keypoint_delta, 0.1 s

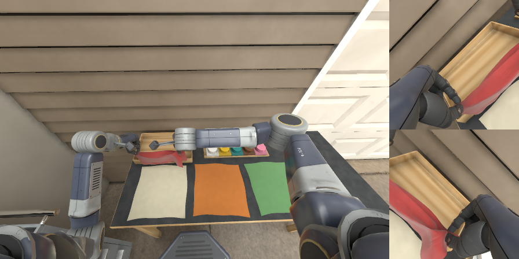R -76 517 364, -3 100 -1, -24 0 97, 0, tips 16 38 123, 17 53 125, 7 45 63, -10 43 56, -22 41 51. L -275 516 357, 3 100 0, -18 0 -98, 0, tips 16 -38 123, 18 -51 124, 7 -45 63, -10 -43 56, -22 -41 51. Base. Camera 673, 0 72 70, 100 0 0

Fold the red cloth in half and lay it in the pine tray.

R500500500501500495499500504t500511496i502489495m500499501r500500500l500500500 L500500500500500500500500500t500490497i500508497m500500500r500500500l500500500 B500500500
